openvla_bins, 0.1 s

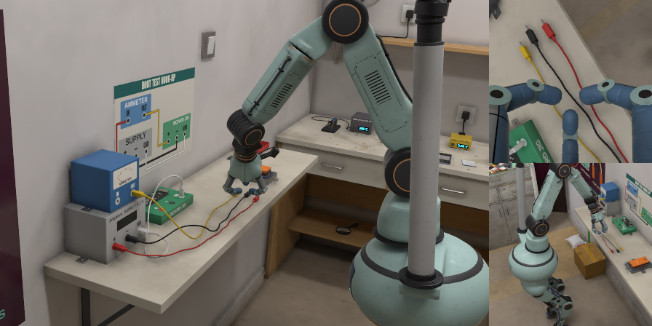R 3 76 1505, 0 65 76, -4 76 -65, 22, tips 0 -19 133, 17 10 133, -17 9 133. Base. Camera 644, 7 -94 -33

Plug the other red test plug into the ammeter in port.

132 128 142 127 141 135 41 128 128 128 128 128 128 128 128 128 128 128 128
